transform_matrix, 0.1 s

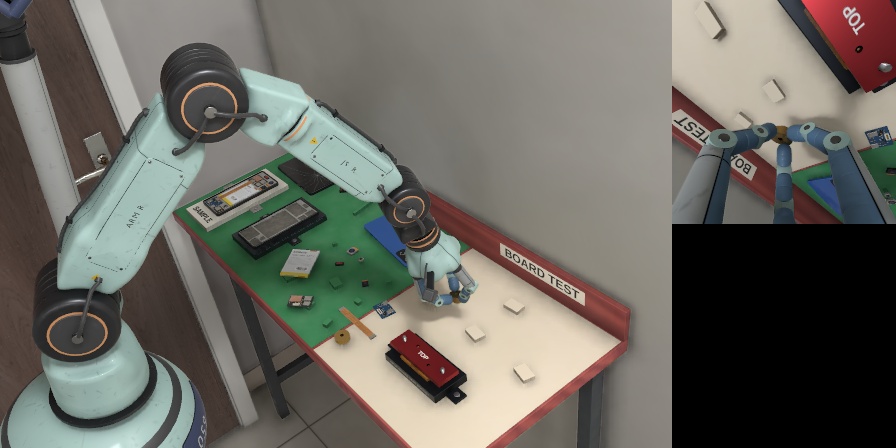R 536 121 75, 27 9 -96, -70 71 -13, 17, tips 0 -18 145, 11 6 145, -16 9 146. Base. Camera 400 -815 959, -3 81 -59, 98 -9 -18
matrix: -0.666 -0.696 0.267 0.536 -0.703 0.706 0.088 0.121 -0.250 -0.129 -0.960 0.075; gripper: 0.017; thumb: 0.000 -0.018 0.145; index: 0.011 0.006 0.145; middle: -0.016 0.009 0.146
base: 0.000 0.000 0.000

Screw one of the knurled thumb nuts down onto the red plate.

matrix: -0.719 -0.639 0.273 0.513 -0.648 0.759 0.067 0.069 -0.250 -0.129 -0.960 0.076; gripper: 0.002; thumb: 0.000 -0.011 0.142; index: 0.003 0.002 0.140; middle: -0.006 0.003 0.140
